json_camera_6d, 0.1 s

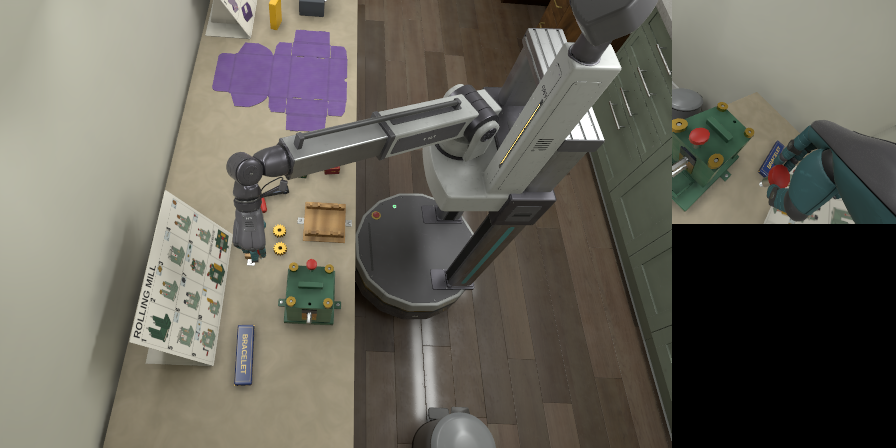R -197 65 1177, -6 46 88, 9 88 -46, 23, tips 15 25 122, 24 62 123, 6 64 123, -8 29 64, -17 31 56. Base. Camera 1370, 6 -47 -88
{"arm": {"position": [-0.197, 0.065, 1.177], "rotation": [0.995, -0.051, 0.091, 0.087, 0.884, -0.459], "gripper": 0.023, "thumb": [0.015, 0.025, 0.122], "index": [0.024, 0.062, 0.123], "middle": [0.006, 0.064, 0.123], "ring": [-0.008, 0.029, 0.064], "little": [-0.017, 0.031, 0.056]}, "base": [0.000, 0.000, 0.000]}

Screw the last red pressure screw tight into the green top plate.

{"arm": {"position": [-0.197, 0.064, 1.177], "rotation": [0.995, -0.051, 0.091, 0.087, 0.884, -0.459], "gripper": 0.008, "thumb": [0.016, 0.036, 0.120], "index": [0.023, 0.057, 0.122], "middle": [0.006, 0.060, 0.122], "ring": [-0.008, 0.029, 0.063], "little": [-0.016, 0.031, 0.058]}, "base": [-0.037, 0.032, 0.002]}
